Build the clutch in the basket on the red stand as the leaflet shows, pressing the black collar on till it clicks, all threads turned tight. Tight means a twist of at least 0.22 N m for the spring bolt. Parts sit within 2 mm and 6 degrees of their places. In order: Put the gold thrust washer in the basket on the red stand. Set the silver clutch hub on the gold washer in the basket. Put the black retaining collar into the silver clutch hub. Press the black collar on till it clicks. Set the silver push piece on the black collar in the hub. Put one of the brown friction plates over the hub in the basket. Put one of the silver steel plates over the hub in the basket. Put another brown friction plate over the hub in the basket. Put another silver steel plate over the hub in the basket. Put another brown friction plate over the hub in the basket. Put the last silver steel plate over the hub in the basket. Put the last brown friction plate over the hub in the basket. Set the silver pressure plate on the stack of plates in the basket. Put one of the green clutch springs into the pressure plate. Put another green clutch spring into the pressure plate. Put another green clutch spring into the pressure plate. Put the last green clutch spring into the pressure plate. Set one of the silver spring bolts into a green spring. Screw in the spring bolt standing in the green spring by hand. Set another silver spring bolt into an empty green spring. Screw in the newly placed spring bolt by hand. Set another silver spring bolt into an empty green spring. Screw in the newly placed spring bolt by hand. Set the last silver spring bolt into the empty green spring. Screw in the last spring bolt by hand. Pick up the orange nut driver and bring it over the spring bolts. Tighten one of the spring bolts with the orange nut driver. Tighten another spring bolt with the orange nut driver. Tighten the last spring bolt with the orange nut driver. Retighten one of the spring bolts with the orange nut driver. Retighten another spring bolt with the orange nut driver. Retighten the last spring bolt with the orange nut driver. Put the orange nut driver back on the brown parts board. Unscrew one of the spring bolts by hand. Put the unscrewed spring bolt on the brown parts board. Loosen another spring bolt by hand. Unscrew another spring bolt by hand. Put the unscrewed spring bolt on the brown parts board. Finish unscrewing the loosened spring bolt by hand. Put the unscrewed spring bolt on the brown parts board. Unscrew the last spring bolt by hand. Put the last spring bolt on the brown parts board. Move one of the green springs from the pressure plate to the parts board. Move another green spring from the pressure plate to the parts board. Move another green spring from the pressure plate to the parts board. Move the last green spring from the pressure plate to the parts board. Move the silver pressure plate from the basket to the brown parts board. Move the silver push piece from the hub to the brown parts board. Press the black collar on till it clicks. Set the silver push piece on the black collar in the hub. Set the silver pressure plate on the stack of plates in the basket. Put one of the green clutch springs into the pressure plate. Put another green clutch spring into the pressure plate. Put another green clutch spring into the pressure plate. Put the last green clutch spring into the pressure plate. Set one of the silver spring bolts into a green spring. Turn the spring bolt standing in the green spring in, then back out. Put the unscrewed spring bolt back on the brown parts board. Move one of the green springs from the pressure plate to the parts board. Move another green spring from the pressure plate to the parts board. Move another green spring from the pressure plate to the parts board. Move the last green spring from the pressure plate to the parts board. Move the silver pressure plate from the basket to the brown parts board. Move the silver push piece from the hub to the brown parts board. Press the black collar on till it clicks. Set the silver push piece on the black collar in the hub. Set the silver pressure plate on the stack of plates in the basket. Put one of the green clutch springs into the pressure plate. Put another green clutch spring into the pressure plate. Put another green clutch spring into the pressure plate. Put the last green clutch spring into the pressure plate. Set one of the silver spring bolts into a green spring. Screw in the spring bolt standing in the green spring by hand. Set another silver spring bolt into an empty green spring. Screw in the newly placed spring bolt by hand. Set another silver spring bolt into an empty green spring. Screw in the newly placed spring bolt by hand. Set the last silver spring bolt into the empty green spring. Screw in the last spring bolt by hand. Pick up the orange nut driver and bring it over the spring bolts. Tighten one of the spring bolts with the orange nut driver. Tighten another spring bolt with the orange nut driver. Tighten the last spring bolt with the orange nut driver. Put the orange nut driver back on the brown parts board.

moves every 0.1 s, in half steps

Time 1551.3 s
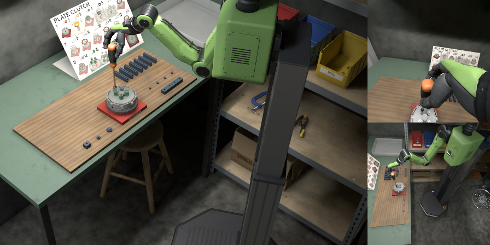C543 R444783658467591475440500580053t515513624i524581626m507580625r490540566e534785644

R498500498504496496500
R498500498508490492500
R496498498511484487500
R496498498515478483500
R496498498517474481500
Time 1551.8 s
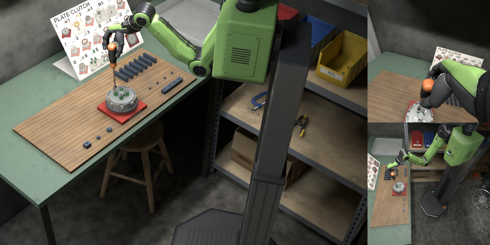C543 R444783657477595479432500573053t515513624i524581626m507580625r490540566e530784643

R496498498517470483500
R496498496517470485500
R496498496517470487500
R496498496519468489500
R498498496519468489500
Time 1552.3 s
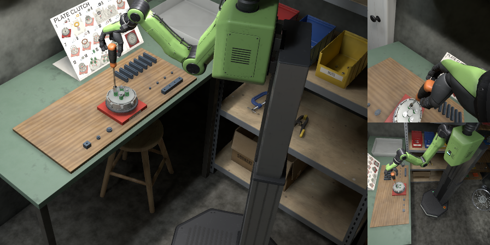C543 R444783657494599491415500552053t515513624i524581626m507580625r490540566e524782642

R500500496519468489500
R498500496518468491500
R498500496520468493500
R498500496520468495500
R500500496520468495500
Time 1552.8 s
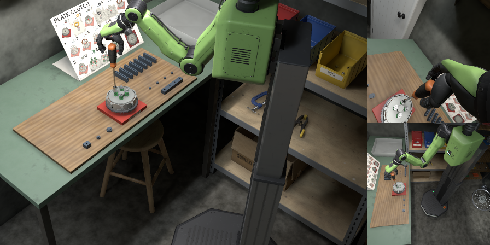C543 R444783657502600509403500526053t515513624i524581626m507580625r490540566e522781641

R502500494520468495500
R502500494520468497500
R502500494520470499500
R502502496522470501500
R502502496522470501500
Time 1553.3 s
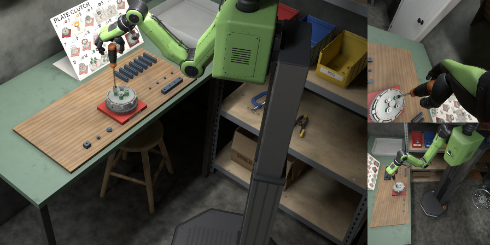C543 R444783657499596527400500498053t515513624i524581626m507580625r490540566e523782638

R502502496522470501500
R502500496524470503500
R502502496524470505500
R504502496524472507500
R504502496523476509500
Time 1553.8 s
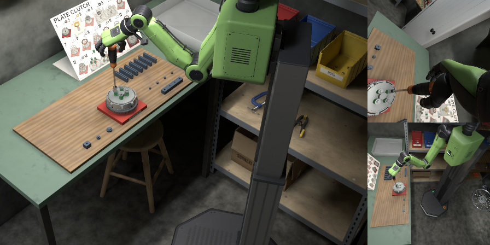C543 R444783657487588545404500472053t515513624i524581626m507580625r490540566e528785635

R504502496518480507500
R502502498514486505500
hold
hold
R500500500500500500500
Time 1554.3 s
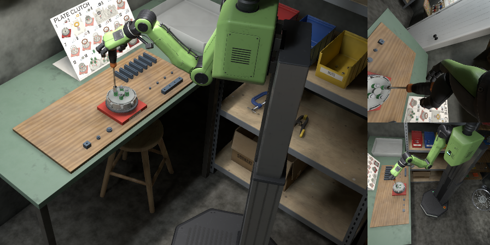C543 R444783656479582552408500462053t515513624i524581626m507580625r490540566e532786633

hold
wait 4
Rt500505500i500495500m500495500
hold
Rt500505500i500495500m500495500
Rt500504500i500494500m500495500
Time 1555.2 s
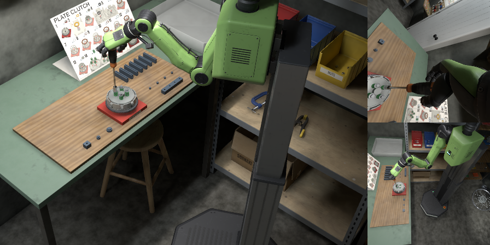C543 R444783656479582552408500462043t515517624i524576626m506576625r490540566e532786633

Rt500504500i500494500m500495500
Rt500504500i500494500m500495500
Rt500504500i500494500m500495500
Rt500504500i500494500m500495500
Rt500504500i500494500m500495500
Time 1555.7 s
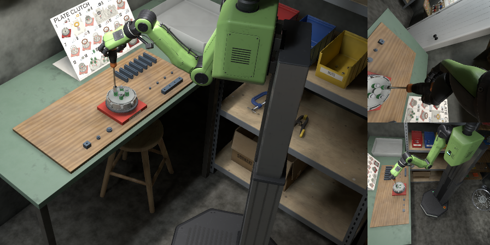C543 R444783656479582552408500462030t515522625i524568626m506568625r490540566e532786633

Rt500499500i500499500m500495500
Rm500495500
Ri499500499m500495500
Rt500501500m500495500
Rt501508499i499495499m500497499
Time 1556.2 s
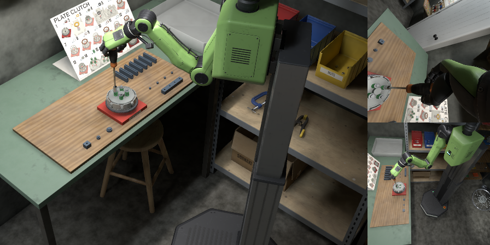C543 R444783656479582552408500462029t515520625i524567625m507561626r490540566e532786633

Rt501519496i499490498m499494497r500500497
Rt502523494i499489497m499493495
Rt502524493i499488496m499490495r500500497
Rt502525493i498487496r500500497
Rt502524493
Ri498486496r500500497
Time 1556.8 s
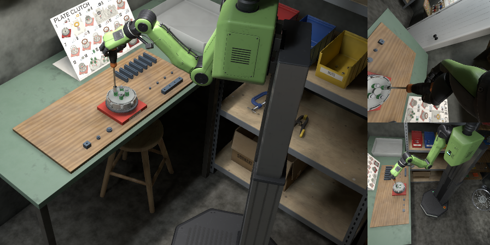C543 R444783656479582552408500462024t515524624i524566625m506561625r490540561e532786633

Rr500500497
R500498500
R500498500496504498500r500501497
R498498502490510497500
R498498502486514495500
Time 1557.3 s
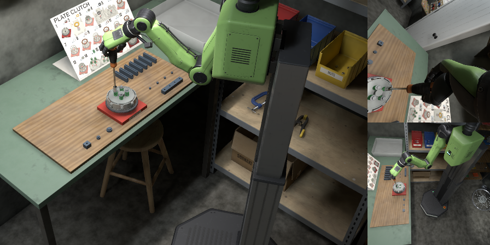C543 R444783656482585549406500466024t515524624i524566626m506561625r490541557e531786634

R498498502484516495500r500501499
R498498502482518495500
R498496504482520495500
R498498504484520495500
R498498502484520497500
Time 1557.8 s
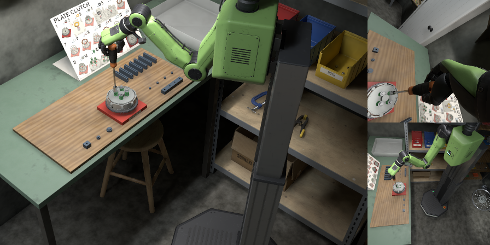C543 R444783657493592538402500482024t514524624i524565626m506560624r490542556e526784636

R498496502484520497500
R502500498502496500500
R502500498510488501500
hold
hold
